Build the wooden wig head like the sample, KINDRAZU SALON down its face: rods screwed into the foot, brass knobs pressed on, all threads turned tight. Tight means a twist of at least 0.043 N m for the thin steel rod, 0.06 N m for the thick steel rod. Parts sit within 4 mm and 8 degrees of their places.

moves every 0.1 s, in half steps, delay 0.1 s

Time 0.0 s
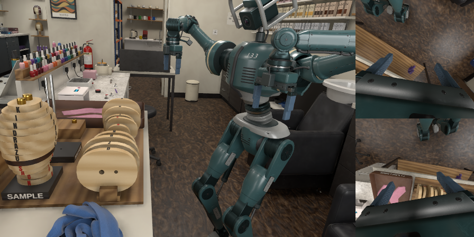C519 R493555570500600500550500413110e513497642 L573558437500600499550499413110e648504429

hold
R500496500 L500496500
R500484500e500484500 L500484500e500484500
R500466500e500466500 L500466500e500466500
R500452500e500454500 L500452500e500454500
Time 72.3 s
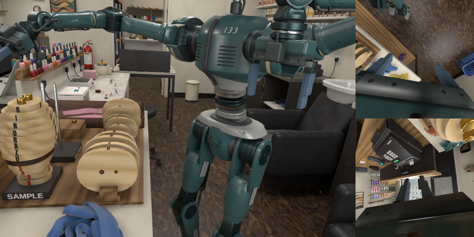C519 R364530430455540421589514456025e430499536 L554535386500600499566499425110e629480393

R545468465458494512500e513448498
R529480493474502506500e513442490
R528488498479502503500e511460493
R528490498479502503500
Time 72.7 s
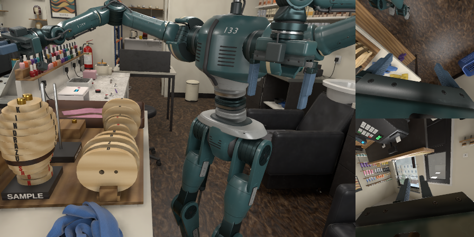C519 R372524425454516413589508455025e432490535 L554535386500600499566499425110e629480393

R528488495479502503500
R528488495479500503500
R529486496479500503500e495518512
R545496512474510499500e496520526
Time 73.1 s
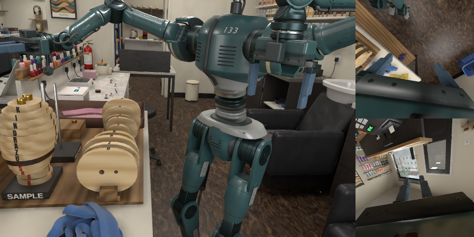C519 R378522425453503412588504454025e432490536 L554535386500600499566499425110e629480393

R567508538472522492500e496528541
R580528560478532486500e496542554
R580550573496536481500e498550558
R580572578515532476500e502552557
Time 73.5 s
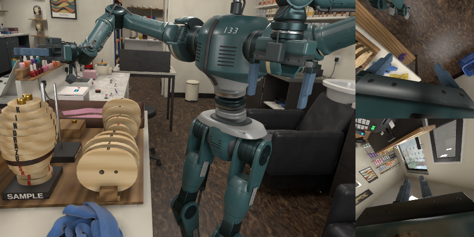C519 R393527436436496423577489437025e431497546 L554535386500600499566499425110e629480393

R582580577531524476500e506542555
R580580570537516479500e508530541
R576570559537508481500
R563556546533504486500
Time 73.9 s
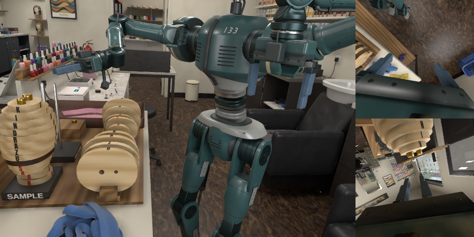C519 R409543451428524435566494425025e433504556 L554535386500600499566499425110e629481393

R542536531523500491500
R524522518514500493500
R509508508505500497500
hold
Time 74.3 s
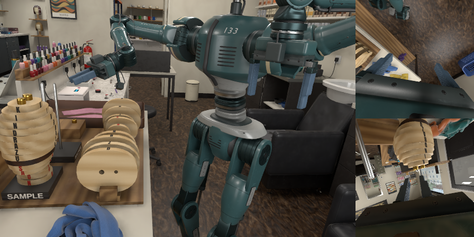C519 R416548455429534438566500425025e433503557 L554535386500600499566499425110e629481393

hold
hold
B500502496
B500507487
B501513476
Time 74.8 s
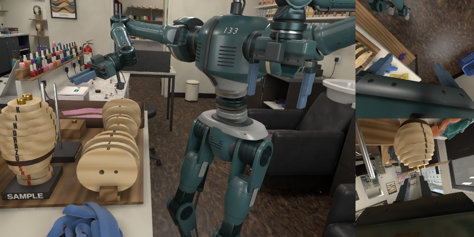C519 R415548457428534439565500424025e435503558 L553535385500600499565499424110e628481391

R501500498 B501519466
B502524457
B502529448
B502533441
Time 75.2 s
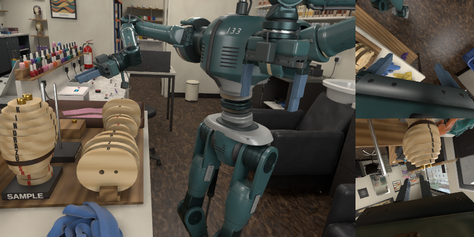C519 R418548467421534450553500415025e449503564 L543535377500600499553499415110e620481375

B502535437
B503536434
B504536433
B504536434
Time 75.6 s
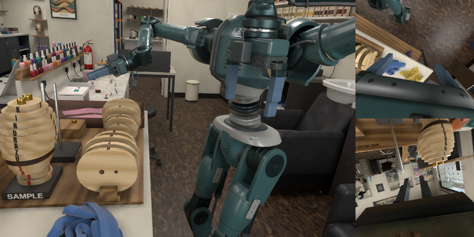C519 R423548480413534464538500408025e472504570 L531535369500600499538499408110e604480352

B503535436
B502533440
B502529447
B502525455
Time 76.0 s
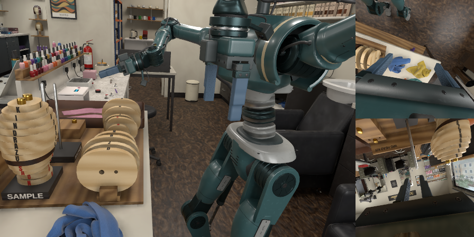C519 R430548491408534480521500402025e494504572 L517535364500600499522499402110e586480334

B502520463
B501515472
B500508484
hold
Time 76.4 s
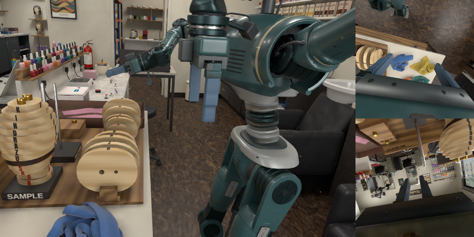C519 R433548497407534488513500401025e505504572 L510535362500600499513499401110e576480327

hold
hold
hold
hold
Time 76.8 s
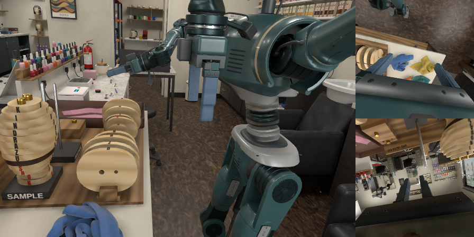C519 R433548497407534488513500401025e505503572 L510535362499600499513499401110e576481327

hold
R504508501
R512520502e503522505
R521538502e502532504
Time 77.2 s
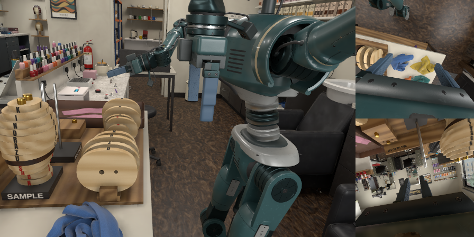C519 R434550497407534488513500401025e505505572 L510535362499600499513499401110e576481327

R530554502e499536502
R539570504
R546582505e503554503 Le500500500
R549586504
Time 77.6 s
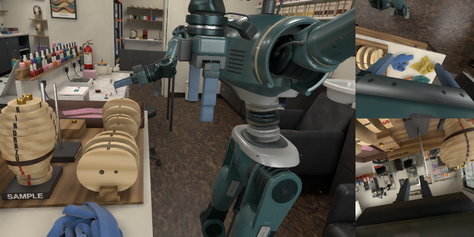C519 R443566498407534488513500401025e505514573 L510535362499600499513499401110e576481327

R549586504e503558497
R549586504e505558497
R549584504500498500500
R543574502
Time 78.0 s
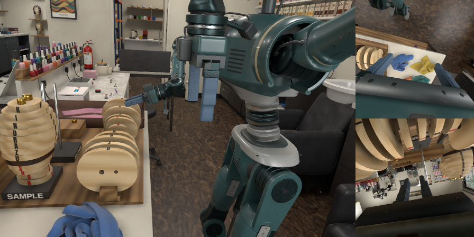C519 R452581499407534487513500401025e506526572 L510535362499600499513499401110e576480327

R537566503e506546492
R524546502e510538495
R516528500
R507512501
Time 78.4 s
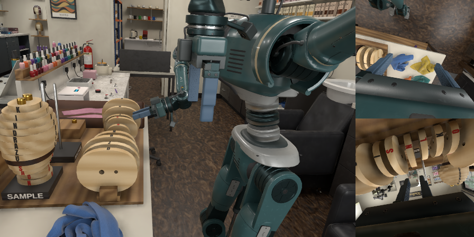C519 R458591499407534487514500401025e507533571 L510535362499600499513499401110e576481327

hold
hold
hold
R500514500
R498530499
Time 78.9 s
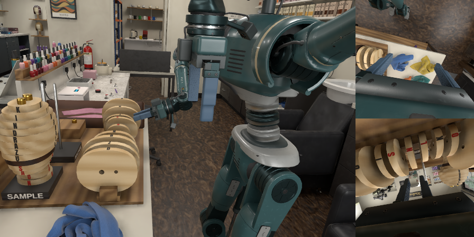C519 R459592499407534487514500401025e507534570 L510535362499600499513499401110e576481327

R491546495
R480552493
R464544493e479518475
R451530493e475506477
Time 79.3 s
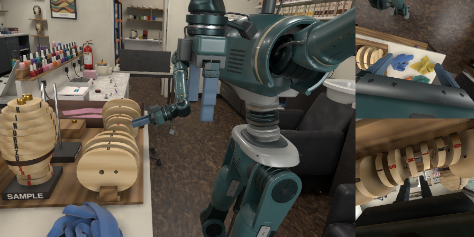C519 R456602498407534487514500401025e504539566 L510535362499600499513499401110e576481327

R455516494
R470510495
R486504498
hold
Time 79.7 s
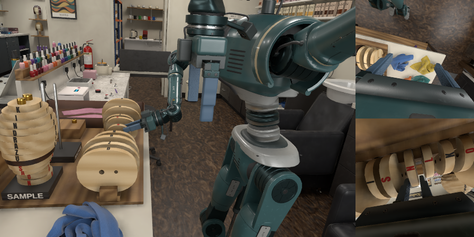C519 R448605497407534487514500401025e501539563 L510535362499600499513499401110e576481327

hold
R500500500500500500475
hold
hold
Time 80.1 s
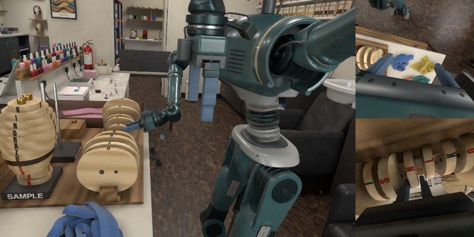C519 R447605497407534487514500401018e501539563 L510535362499600499513499401110e576481327

hold
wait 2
R502488501
R502474501
R500446500
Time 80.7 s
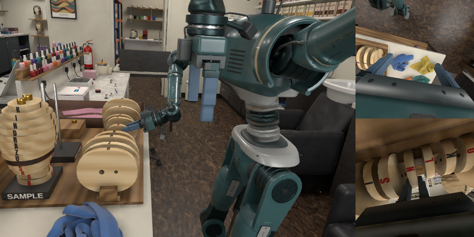C519 R448603497407535487514500401017e502538564 L510535362499600499513499401110e576481327

R498422499e508460522
R497402497503500503500e508450525
R493392496507500501500e506448518
R481400489519500503500
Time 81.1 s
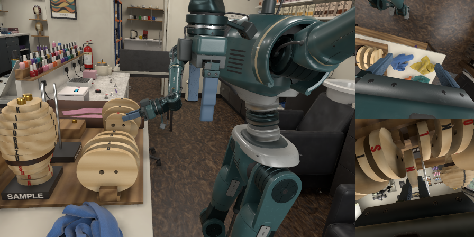C519 R447587497407534487514501401017e503529569 L510535362499600499513499401110e576481327

R467412483530500505500
R453428476546500508500
R442440469556500508500e434466439
R436446467562500508500
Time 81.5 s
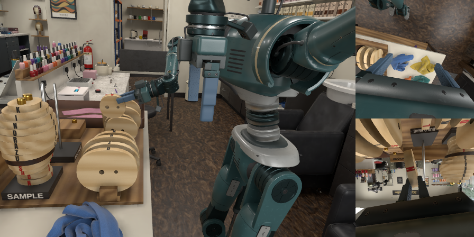C519 R440570493406533496514527405017e495522563 L510535362499600499513499401110e576481327

R433444464566500509500
R433446464564500507500
R433444464566500509500e450458423
R435446466564500507500e460452424
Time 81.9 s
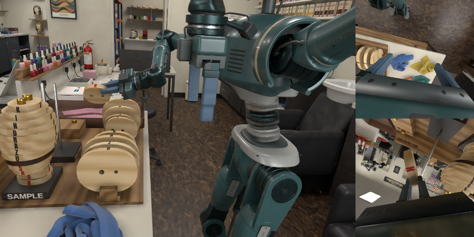C519 R425558486404525510510568427017e483514547 L510535362499600499513499401110e576480327

R434444463564500507500e465454421
R434450463562500508500e472464424
R433456464559500508500e478470427
R426472466552500507500e483480430
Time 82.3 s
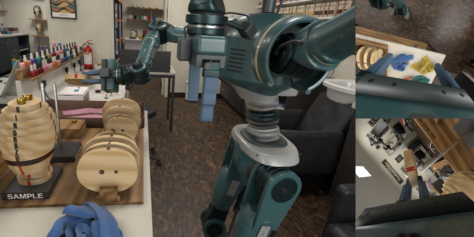C519 R411548478403512519505594465017e477505531 L510535362499600499513499401110e576481327

R425486468543500505500
R430502472533500504500
R437514475524498502500
R453514484516498503500
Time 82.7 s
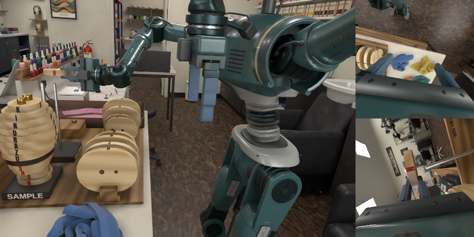C519 R396545471402502522501600494017e474506518 L510535362499600499513499401110e576481327

R471510491510498501500
R487506497
hold
hold
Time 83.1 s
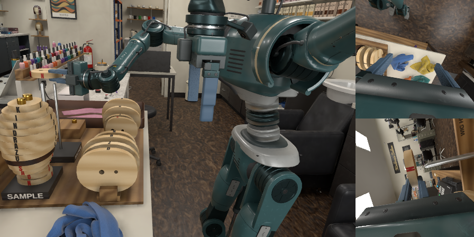C519 R391547469402500521500600500017e474508516 L510535362499600499513499401110e576481327

hold
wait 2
R499504502
R496508502
R496510502
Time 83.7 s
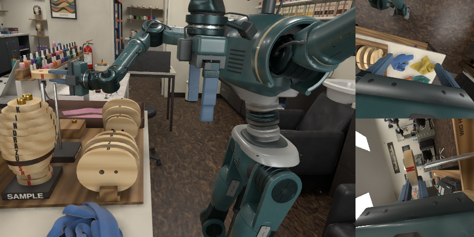C519 R390547470402500521500600500017e474509516 L510535362499600499513499401110e576481327

R500510500
R500510500e499518502
R500512500e499520502
R499512502e499516504
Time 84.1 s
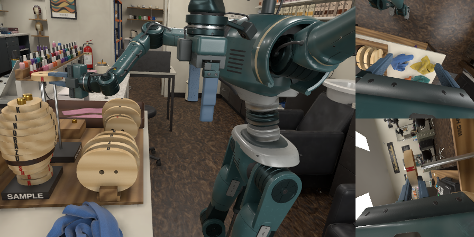C519 R390550470402500521500600500017e474512516 L510535362499600499513499401110e576481327

R500510500
R500510500
R500512500
R500512500
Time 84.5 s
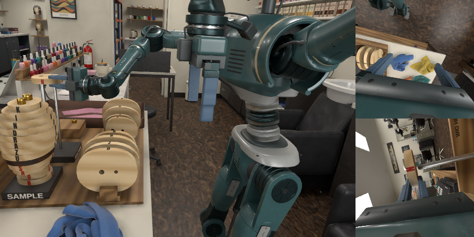C519 R390552470402500521500600500017e474514516 L510535362499600499513499401110e576481327

R500512500
R500510500
R501510498
hold
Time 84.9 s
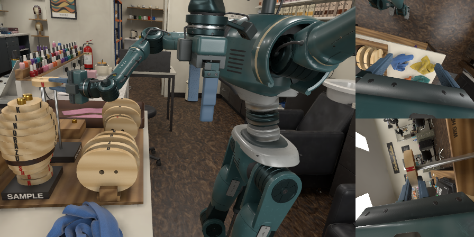C519 R390555470402500521500600500017e474515515 L510535362499600499513499401110e576481327

R502502501
R500500500
hold
R500500500
R500508500
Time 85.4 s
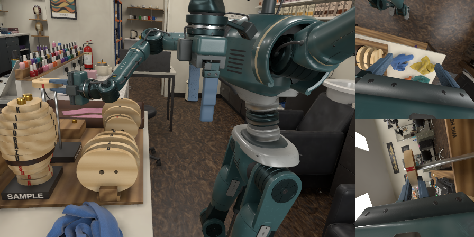C519 R390555470402500521500600500017e474516515 L510535362499600499513499401110e576481327

R500520500500500500534
R500534500
R500544500
R500560500e502534479
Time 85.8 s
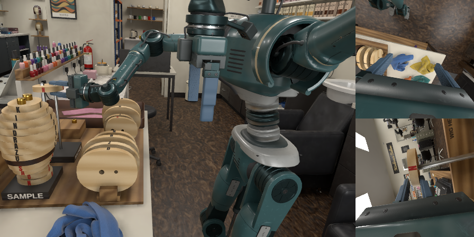C519 R390560470402500521500600500035e474520514 L510535362499600499513499401110e576481327

R500572500500500494500
R498582499497500482500
R496590499493500468500
R494596498489500457500
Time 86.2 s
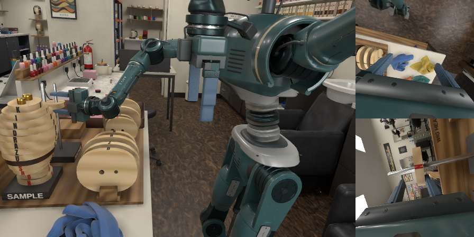C519 R390576470403509521509600498051e475528511 L510535362499600499513499401110e576481327

R495598496489500451500e504518493
R497600497489500448500e505516488
R498600499489500448500e507522485
R499594502487500447500e507526480
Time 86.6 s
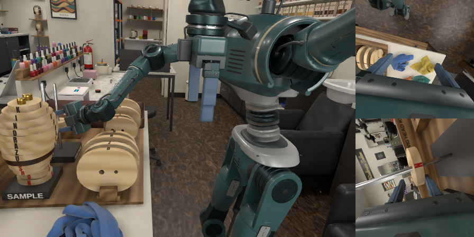C519 R389596469412543519542590491051e476532508 L510535362499600499513499401110e576481327

R501584498489500448500
R501560498489500457500
R505542497492498467500
R515522497496498481500
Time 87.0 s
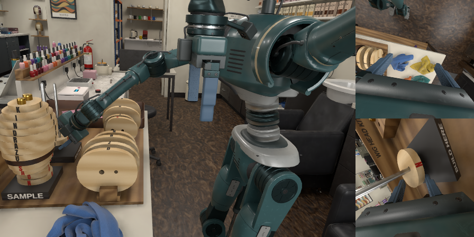C519 R389612469431571515569570485051e478538502 L510535362499600499513499401110e576481327

R525508495
R524500497500500497500
R519498496
R511500499
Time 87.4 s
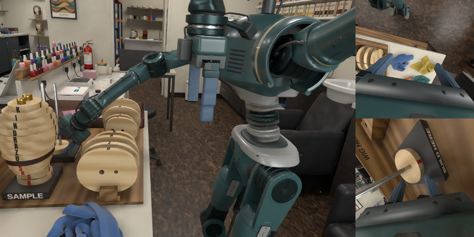C519 R394614468436576513574565484051e478537506 L510535362499600499513499401110e576481327

hold
R500500500
hold
R501498498
R504484498
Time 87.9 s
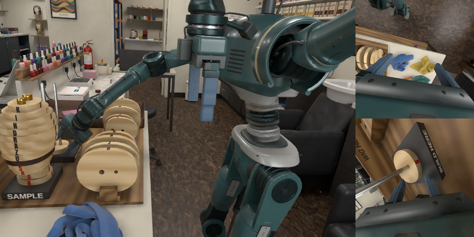C519 R394614468436576514574565484051e477536506 L510535362499600499513499401110e576481327

R510466498
R518434497e486448535
R529408493e485430545
R539394494496504502500e490428555
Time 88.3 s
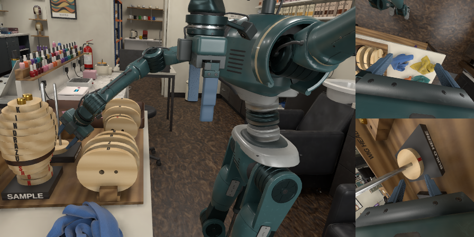C519 R397604467436575513574566484051e475527513 L510535362499600499513499401110e576480327

R551402493489506504475e498436561
R561426496478510508500
R574454500466516513500
R585480501456522515500
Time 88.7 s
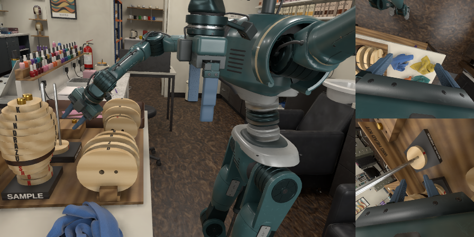C519 R408586466433574508570566473035e476518527 L510535362499600499513499401110e576481327

R595494502448526519500
R599498500445528519500
R601498502444528520500e530548557
R600498503445528522500e530548549
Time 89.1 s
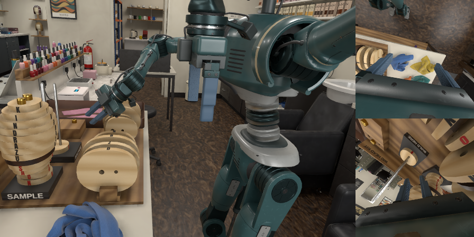C519 R428584467425566495554557438026e481525542 L510535362499600499513499401110e576481327

R601498504445526522500
R601498504444526520500
R600498506445526519500
R587508506449526517500e531570503
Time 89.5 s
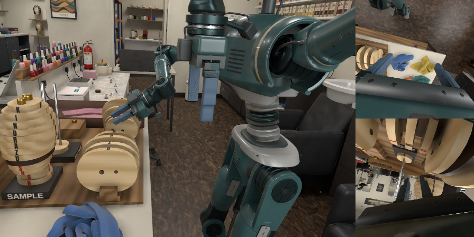C519 R450583468415550487533532411026e489539548 L510535362499600499513499401110e576481327

R577520505453524518500e529568493
R554534504464518514500
R534540503474512509500
R517536501484508507500
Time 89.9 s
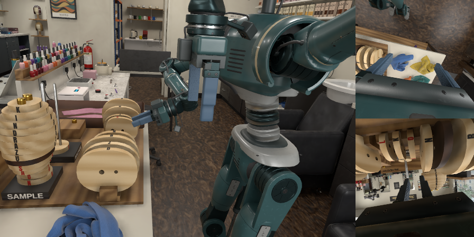C519 R464588469408537487516506402026e495551547 L510535362499600499513499401110e576480327

R507526501492504504500
R503514500
hold
hold
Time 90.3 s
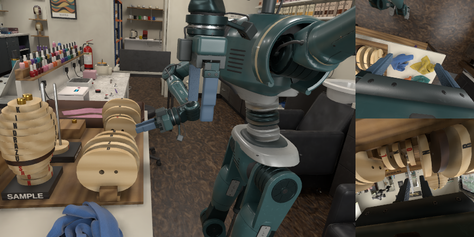C519 R466592469407534487514500401026e496554546 L510535362499600499513499401110e576480327

R500500500500500500500
R500502500
R500514500
R500528500
R497544500e502512491
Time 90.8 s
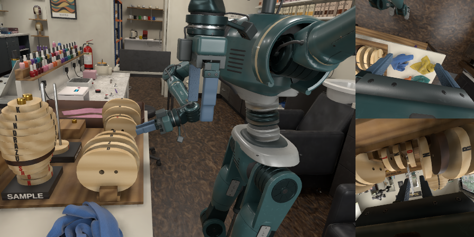C519 R466595469407534487514500401026e497555546 L510535362499600499513499401110e576480327

R491554498e502514488
R473550495e499510486
R455538494e493500489
R444526492
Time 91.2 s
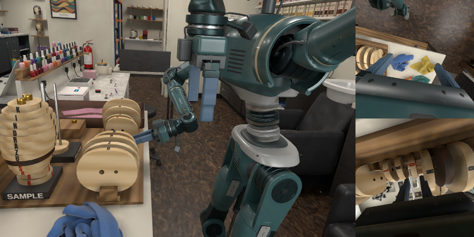C519 R460605468407534487514500401026e496557543 L510535362499600499513499401110e576481327

R444522492
R455516494
R471508497
R486504498
